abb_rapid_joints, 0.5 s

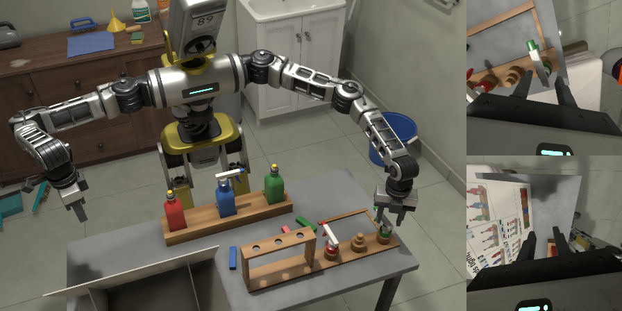R joints 84 82 -68 107 -86 106 -78, 370 -411 282, 0 1 -100, -97 -24 0, 34. L joints 80 47 -93 47 93 -76 148, 552 443 103, 3 -2 -100, 52 85 0, 46. Torso joints 415. Base. Camera 1187 -176 1101, -72 18 -67, 29 95 -6
T_ROB_R: MoveAbsJ [84.3,81.6,-67.8,106.9,-85.5,105.8,-78.4], vmax, fine, tool0;
T_ROB_R: g_MoveTo 34.1;
T_ROB_L: MoveAbsJ [80.4,46.9,-93.3,46.8,93.4,-76.4,148.2], vmax, fine, tool0;
T_ROB_L: g_MoveTo 45.7;
Set_torso [414.9];
Set_base [0.0,0.0,0.0];

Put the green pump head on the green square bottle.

T_ROB_L: MoveAbsJ [79.3,46.3,-93.1,45.9,93.4,-75.6,147.7], vmax, fine, tool0;
T_ROB_L: g_MoveTo 8.7;
Set_base [-0.1,0.0,0.0];
